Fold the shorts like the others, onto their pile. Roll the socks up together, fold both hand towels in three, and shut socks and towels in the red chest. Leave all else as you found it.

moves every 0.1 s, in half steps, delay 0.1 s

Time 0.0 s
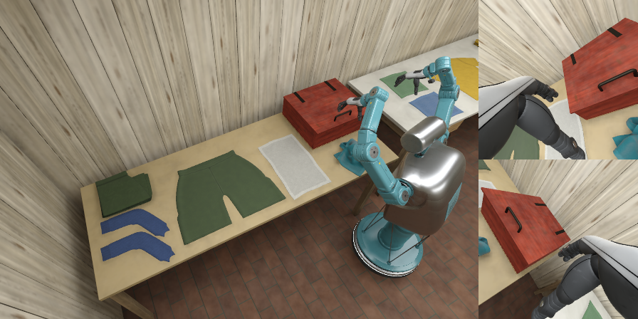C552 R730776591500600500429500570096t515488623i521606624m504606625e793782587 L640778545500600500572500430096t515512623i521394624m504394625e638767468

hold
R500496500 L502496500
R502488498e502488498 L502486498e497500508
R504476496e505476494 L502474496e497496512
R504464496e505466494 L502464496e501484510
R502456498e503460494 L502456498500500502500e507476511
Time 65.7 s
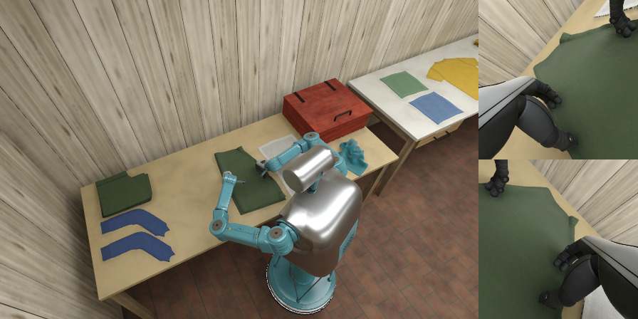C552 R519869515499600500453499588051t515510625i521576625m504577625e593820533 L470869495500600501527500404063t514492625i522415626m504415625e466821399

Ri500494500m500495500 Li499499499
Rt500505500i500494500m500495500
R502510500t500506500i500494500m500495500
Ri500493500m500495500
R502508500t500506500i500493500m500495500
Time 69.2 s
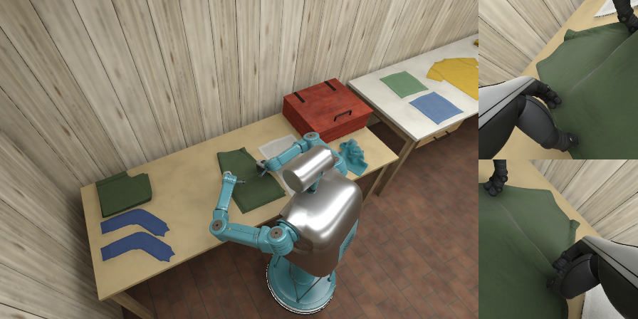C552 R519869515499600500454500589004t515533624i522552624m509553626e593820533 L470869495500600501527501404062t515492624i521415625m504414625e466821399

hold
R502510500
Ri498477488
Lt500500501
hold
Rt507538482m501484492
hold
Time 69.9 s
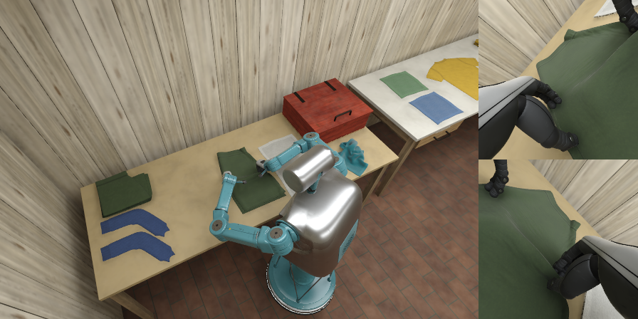C552 R519869515499600500453500588004t513533624i520551625m504553626e593820533 L470869495500600501527501404062t516492625i521415625m504414625e466821399

Lt499500500m499499501
Rt507539481i498476488m503484492
hold
Ri498476487
R502510498t506540481m501483491
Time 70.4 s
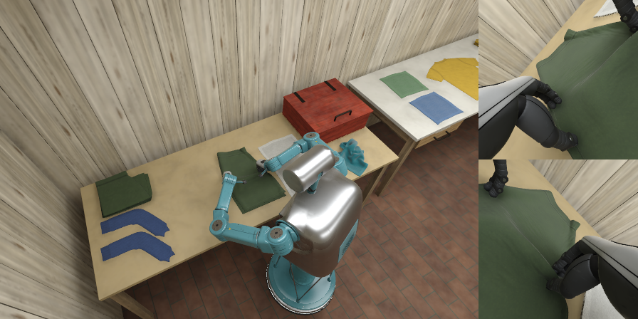C552 R519869515499600500453499589004t514532624i521550625m504552626e593820533 L470869495500600501527501404062t515492625i521415625m504414625e466821399

Li500499500
R502508498
Rt506541480
R502510500
hold
Lt500500499
hold
hold
R502508498
hold
Ri497476487 Lt500500501
R502510498 Li499500500
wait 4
Li501500500
hold
hold
L498508498t501500499
hold
hold
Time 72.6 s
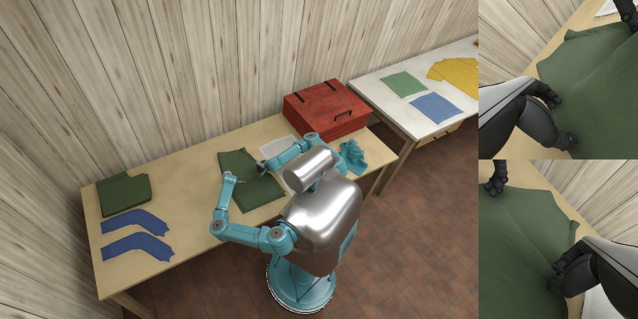C552 R519869515499600500454499589004t514532624i521550625m505552627e593820533 L470869495500600501527501404062t515492625i521414625m504414625e466821399

Lt500501500m499499500
hold
hold
Li500501500
hold
Lt500500501
Lm500500501
hold
hold
L498506498
hold
Lt499500499
L498508500
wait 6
Lm499499500
hold
hold
Li500499500
hold
hold
L498494500t500501500i500499500m500498500
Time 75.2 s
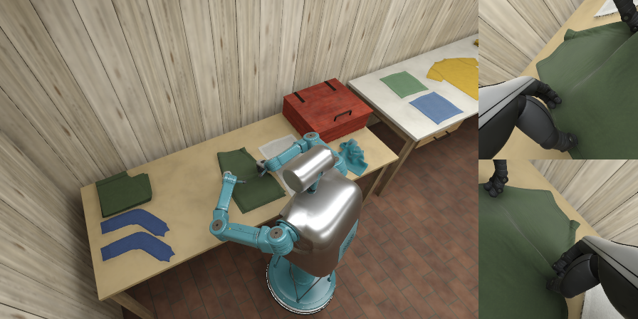C552 R519869515499600500454499589004t514532624i521550625m505552627e593820533 L470869495500600500527500404062t515492624i521414625m504414625e466821399

L500488500i500498500
L502488504i500499500
L503490506
L509494509m500501500
L515500511m500501500
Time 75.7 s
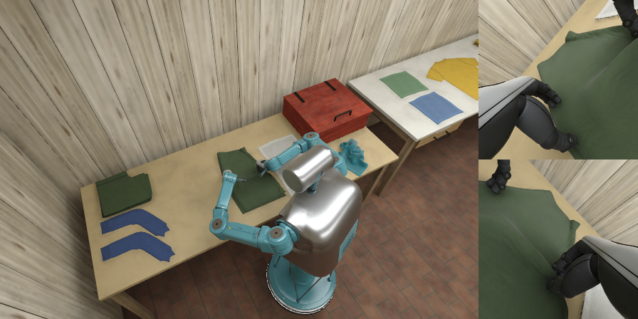C552 R519869515499600500454500589004t514532624i521550625m505552627e593820533 L471867496500600500528499404064t515493624i521413625m504413625e466820400

L517502514500502500500
L515502511
L511506507500502500500
L508512505
L502510502
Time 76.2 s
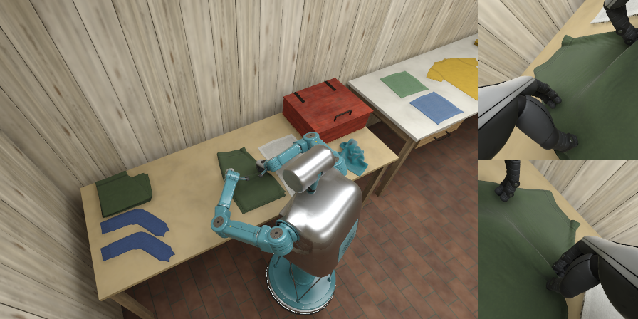C552 R519869515499600500454500589004t514532624i521550625m505552627e593820533 L475867498500600500526499404064t515493624i521413625m504413625e467820403

hold
L500502500
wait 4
L500504500
L500506500
L498508500
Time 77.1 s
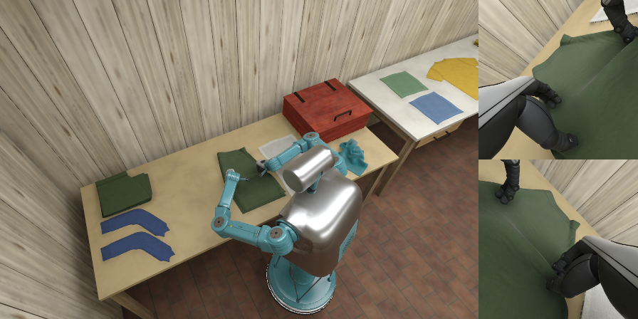C552 R519869515499600500454500589004t514532624i521550625m505552627e593820533 L475869498501600500526499404064t515493624i521413625m504413625e468821403

hold
L500508500
hold
Lt501500501
Lm501499501
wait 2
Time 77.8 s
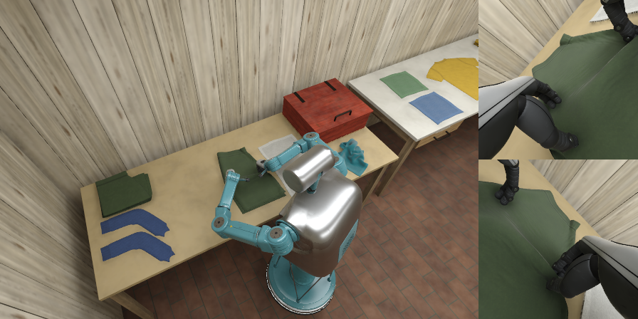C552 R519869515499600500454499589004t514532624i521550625m505552627e593820533 L475869498500600500526500404064t515493625i521413625m504414625e468821403

L500506500498500500500
hold
Lt500497499i500505500m500505500
hold
L500508500t500496500i500505500m500505500
Lt500495500i500505500m500505500
Lt500495500i500505500m500505500
Lt500495500i500505500m500505500
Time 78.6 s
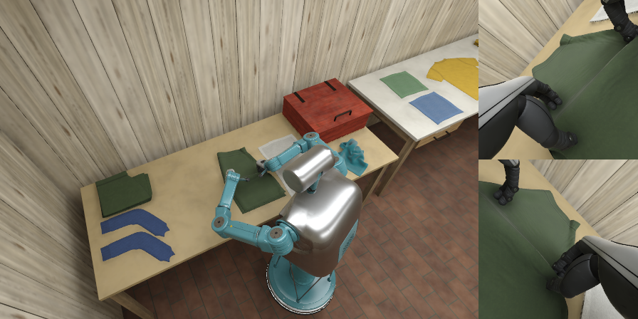C552 R519869515499600500454500589004t514532624i521550625m505552627e593820533 L475869499500600500526500403057t515490624i521418625m504418625e468821403

Lt500495500i500505500m500505500
Lt500495500i500505500m500505500
Li500505500m500505500
Lt500495500i500505500m500505500
L498506498i500505500m500505500
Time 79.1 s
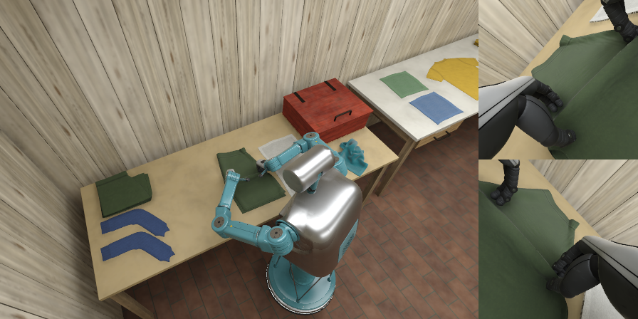C552 R519869515499600500454500589004t514532624i521550625m505552627e593820533 L475869499500600500526500403046t515486624i521424625m504424625e468821403

Lt500495500i500505500m500505500
Lt500495500i500506500m500505500
L500508498t500495500i500506500m500505500
Lt500495500i500506500m500505500
Lt500494500i500507500m500505500
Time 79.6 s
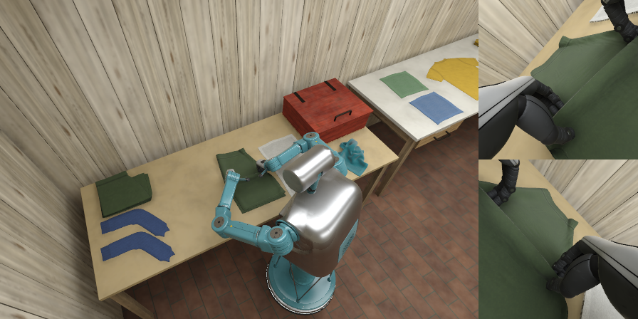C552 R519869515499600500454500589004t514532624i521550625m505552627e593820533 L475869499500600500526500403036t515481625i521429626m504431625e468821403

Lt500494500i500507500m500505500
Lt500493500i500508499m500505500
L498508498t500493500i500509499m500505500
Lt500493499i500508499m500505500
Lt500492499i499507499m500505500
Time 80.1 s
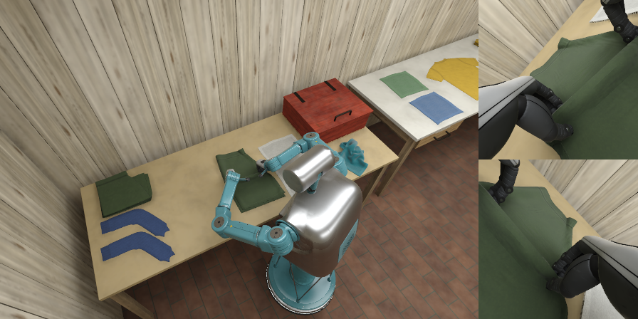C552 R519869515499600500454500589004t514532624i521550625m505552627e593820533 L475869499500600500526500403023t515476625i522437626m504438625e468821403

Lt500492499i499507499m500506499
Li500507500m500506500
Lt500498500i500507500m500505500
L498508498i500502499m500506500
Lm500507499
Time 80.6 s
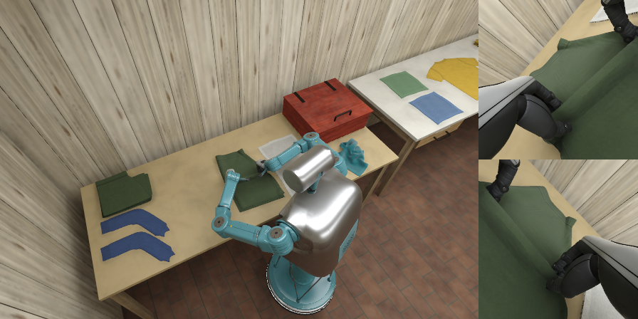C552 R519869515499600500454500589004t514532624i521550625m505552627e593820533 L475869499500600500526500403012t515471625i521443627m504444626e468821403

L498508498t500498499m500507499
Lt500490498i499507498m500504498
Lt502475492i499516494m500507495
Lt504463485i498523489m501511493
Lt505461481i497525487m501513492
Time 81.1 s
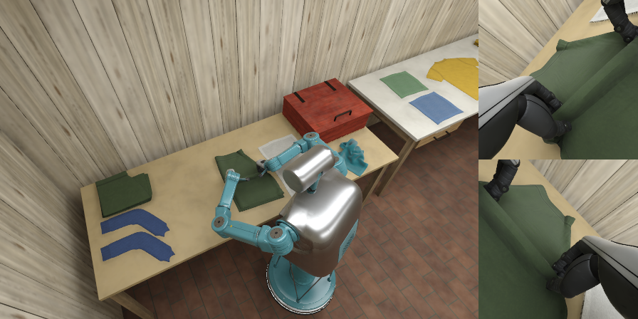C552 R519869515499600500454500589004t514532624i521550625m505552627e593820533 L475869499500600500526500403006t515469625i521448625m504449626e468821403

hold
hold
Lt505462481i497525487m501514493
Lt505461481
Li497526487m502515493
Lt505460480i497526486m502515492
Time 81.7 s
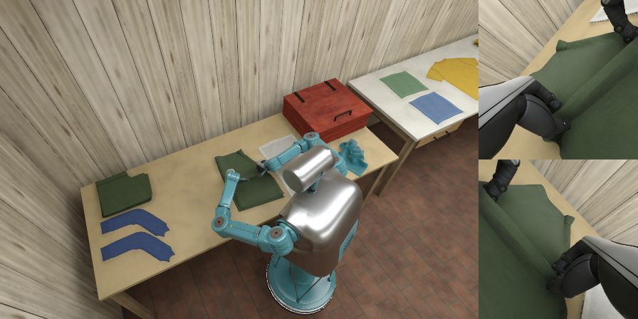C552 R519869515499600500454500589004t514532624i521550625m505552627e593820533 L475869499500600500526500403003t515468624i521449625m504449626e468821403

Lt505459480i497526486m502515492
L498508498i497527486
hold
Lt505458480m501515492
L498508498
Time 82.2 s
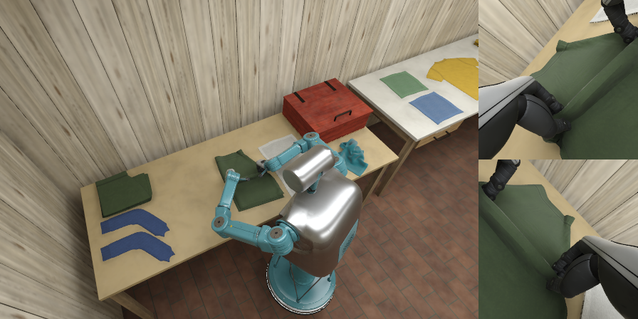C552 R519869515499600500454500589004t514532624i521550625m505552627e593820533 L475869499500600500526500403003t515469625i521451625m504451626e468821403

Lm501515491
Lt505457479
hold
L498506498i497526485
hold
hold
L498508500
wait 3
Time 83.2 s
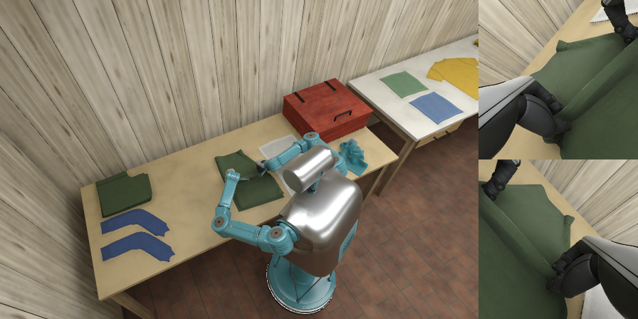C552 R519869515499600500454500589004t514532625i521550625m505552627e593820533 L475869499500600500526500403003t515469625i521451625m504451626e468821403

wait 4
R502500500502500500500 L498498498502500500500
R502492500 L498490498
R500480500504500500500 L498478500504500502500
R500470500506500503500 L498468500508500503500t505457479
R500466500508500503500 L498466500508500503500
R500466500508500503500 L498466500508500503500
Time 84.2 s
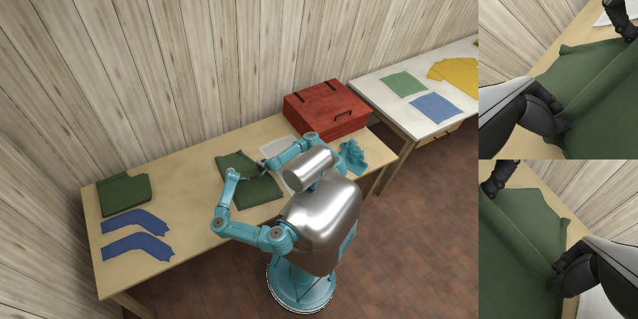C552 R519866515499600502454497589004t514532625i521550625m505552627e592819533 L475865499499600502526502403003t515469625i521451625m504451626e467820402

R500466500506498503500 L498466500508500503500
R500466502506498503500 L498466500508500503500
R500466500506500503500 L500466500508500503500
R500468500508500503500 L500466500508500501500
R498468500508500503500e491482505 L498466500506500501500
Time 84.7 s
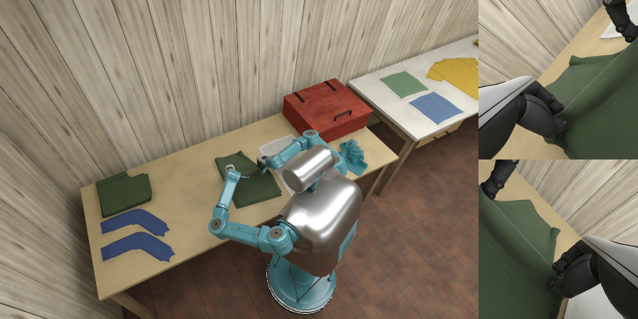C552 R519856515496599509453490588004t514532625i522550625m505552627e591816534 L474855499497599510526511404002t515468625i521450625m504451626e465818400

R498468500506500505500 L498468500506500503500
R500472500506500503500 L500472500506500503500
R500478500 L500480500506500501500
R500488500502500500500 L500488500
hold
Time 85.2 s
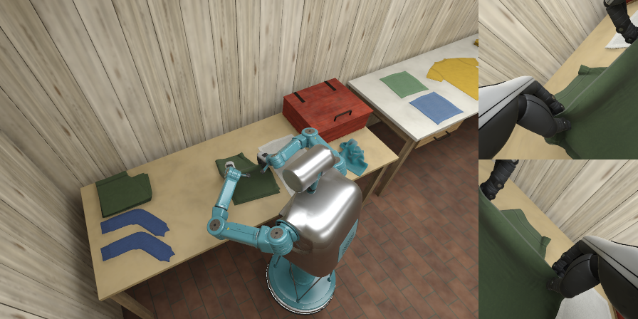C552 R519848515493599515454484587004t514532625i522550625m505552627e589813535 L474847499496599516526517405002t515468625i521450625m504451626e464816398

L500500500
hold
hold
R500494500502500502500 L500494500502500500500
R500484500504500502500 L500486500504500502500
R500474500508498505500 L500478498506500503500
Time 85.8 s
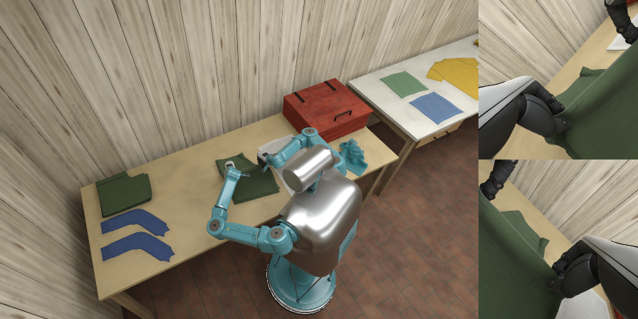C552 R519847516492598516454482587004t514532625i522550625m505552627e588812535 L474846499496598517526518405002t515468625i521450625m504451626e464816398

R500468498510498505500 L500472498508500503500e493488489
R500462498511500507500e490472505 L498464498512500503500
R500454500513500507500e485446509 L498458500514500503500
R500448502513500507500e485426509 L498452500516502503500
R498444502515500509500e487416507 L498448502516502505500
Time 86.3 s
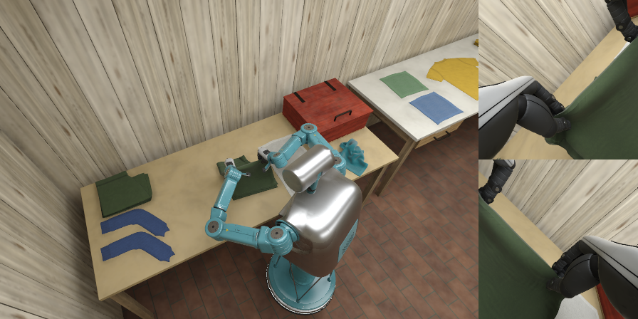C552 R519836516486596526455471584004t514532624i522550625m505552627e586806536 L474837499493596527525528407002t515468625i521450625m504451626e462814396

R498442502515500509500e488418501 L498448502516500505500
R498442502515500509500e490424497 L498450502516500503500
R496442504515498507500e494440495 L496450502516498503500
R492440503513496507500e501442494 L496448502516498505500
R490440505513494507500e507432493 L494446501514498505500
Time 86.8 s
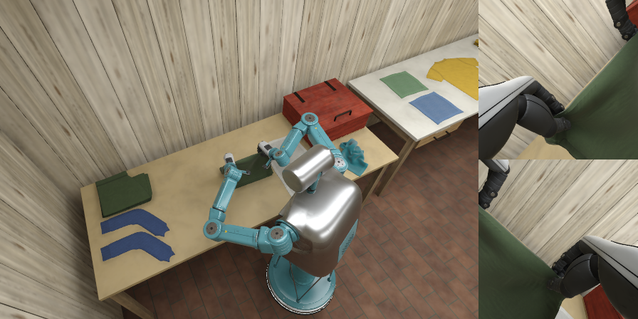C552 R517821517479590539457455579004t514533624i522550625m505552627e583785536 L473823500489591540524542412002t515468625i521450625m504451626e460812394

R487436507513494507500e509428489 L492444501514496505500
R483438509513494507500e513428487 L490446503514496503500e498496500
R481442510511494509500e513440487 L488442505514496503500e498484502
R481450510511494509500 L486446505514496505500
R479458512513494507500 L484450505514496505500
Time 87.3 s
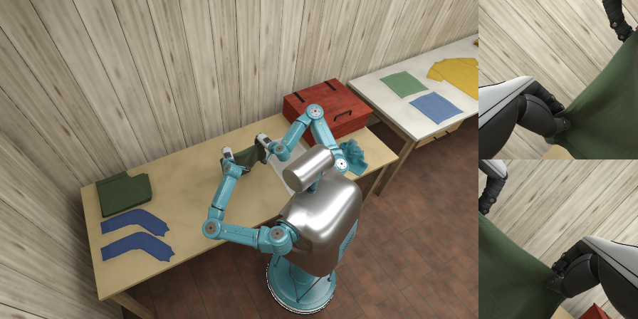C552 R513804520470583548457444570004t514533624i522550625m505552627e586768533 L470808502484585551525553419002t515468625i521450626m504451626e460808394

R475468514511494507500m500482490 L482462504514496503500
R473476514507492507500 L479466506514494503500
R471482515506490505500 L477472508512492505500
R466482517506490505500 L477478508508492505500
R462484519506490505500e502500500 L471482507506490503500
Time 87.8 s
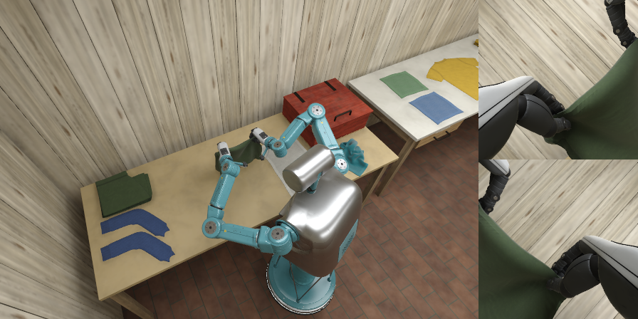C552 R505797524462577552455436562004t514533624i522550625m505552627e588766533 L464798504478578559526563427002t515468625i521450626m504451626e459807394

R460486519506490505500e502498500 L465482509506488503500
R456486520506490505500e498510504 L461484509508488505500
R452486522505490507500 L459484510508490505500
R450488524503490506500 L455486510508490503500
R448490525504490504500 L451486510508490503500
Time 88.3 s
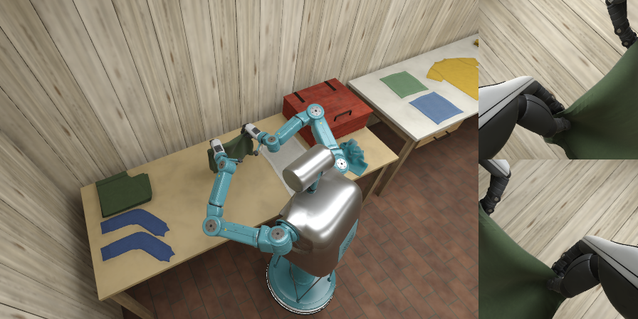C552 R493793530455573552453431555004t514533624i522550625m505552627e587767533 L454794507470574561531568433002t515468625i521450626m504450626e460806396

R443492527506490505500 L447488511506488505500
R441492527506490505500e480506496 L445490513506488505500
R442494525506490505500e478500494 L447492513506490503500
R444494525506490505500 L449494511508492503500e501494508
R450496522504492504500 L453496508506492503500
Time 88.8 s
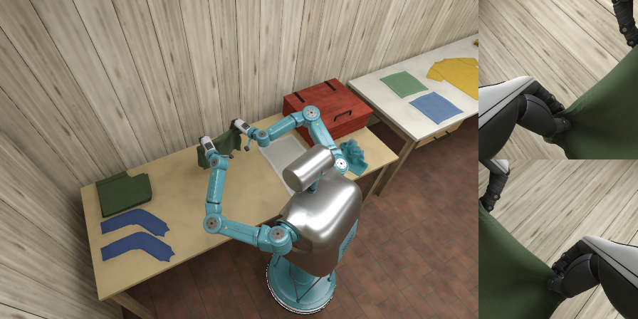C552 R477791537448569550451428548004t514533624i522551625m505552627e582769532 L439791510462570561536572440002t515467625i521450626m504451626e461805399

R460498519504494504500 L459498506504492502500
R471500513502494502500 L471498505504494502500
R479498510502496502500 L480498504
R490498505
L496498500
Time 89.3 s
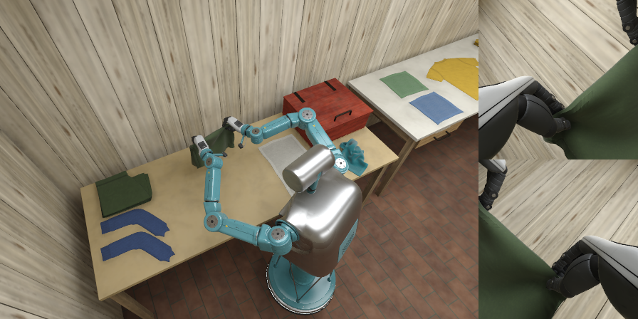C552 R468791541444567549450425544004t514533624i522551625m505552627e577772531 L431791512458567561538574444002t515467625i521450626m504451626e461804401

hold
hold
hold
hold
hold
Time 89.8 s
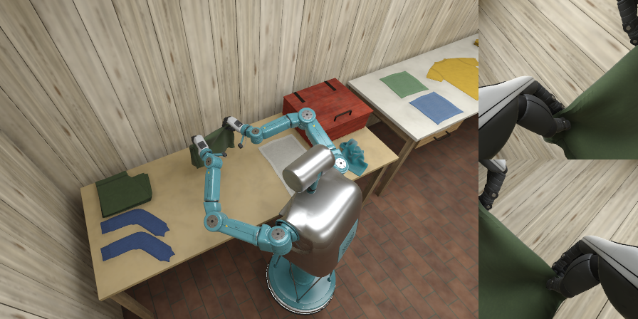C552 R468791541444566549450425544004t514533624i522551625m505552627e577772531 L430791512458567561537574444002t515467625i521450626m504451626e461804401

hold
hold
B500501500
B502505499
B504511497
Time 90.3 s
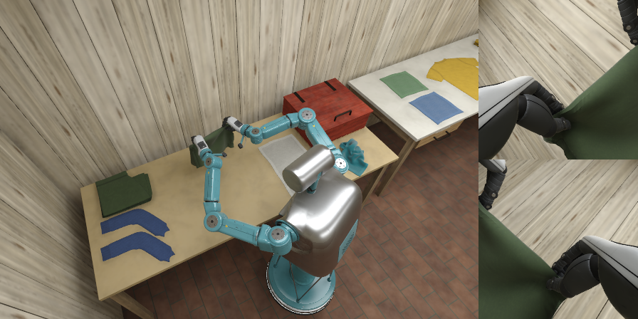C552 R468791541444566549450425544004t514533624i522551625m505552627e577772531 L430791512458567561537574444002t515467625i521450626m504451626e461804401

R496500498 B506517495
B508523494
B510529493
B511534491
B513538489
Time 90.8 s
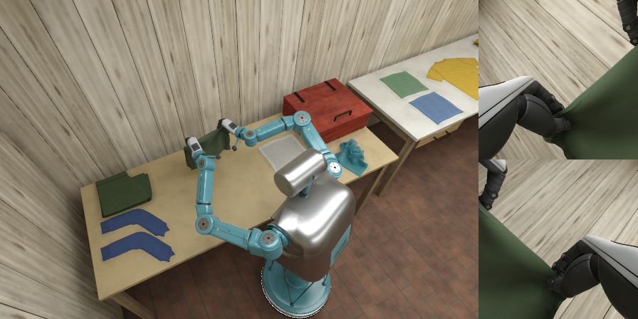C552 R460791537445566551451425545004t514533624i522551625m505552627e569772525 L422791509460567562536574444002t514467625i521450625m504451626e452804397

B515542488
B516547488
B518551487
B519555485
L500500500 B520558484
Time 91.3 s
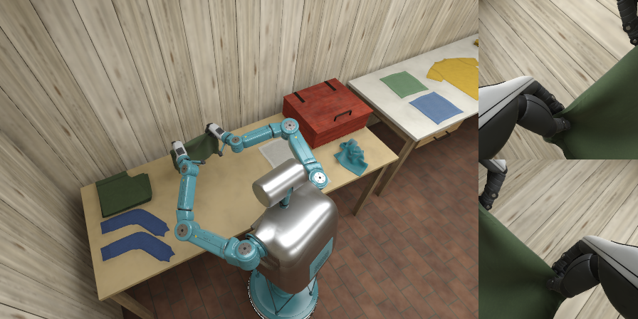C552 R443791529447566553454425547004t514533624i522551625m505552627e553772513 L403791502463567564534574442002t514467625i521450625m504451626e429804390

B521561484
B522563484
B523565483
B524566482
B524567482
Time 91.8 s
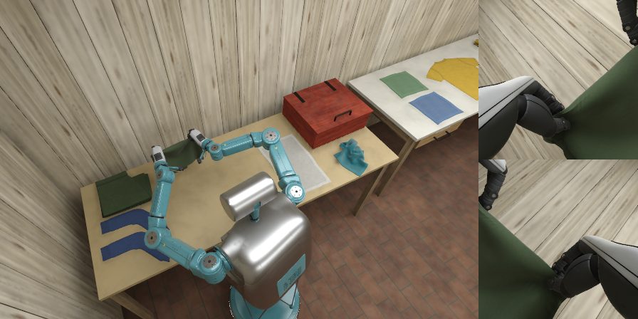C552 R419791519451566556457425550004t514533624i522551625m505552627e528772496 L378791496467567566530574440002t514467625i521450625m504451626e397804382

B524567482
B524567482
B524567482
B523566482
B522564483
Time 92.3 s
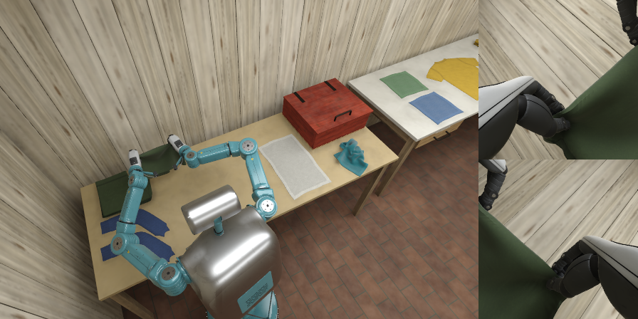C552 R393791511455566560460425553004t514533624i522551625m505552627e500772481 L350791490472567568525574438002t514467625i521450625m504451626e362804376

R502498500 B522562484
B521560484
B520557484
B519553486
B517549487
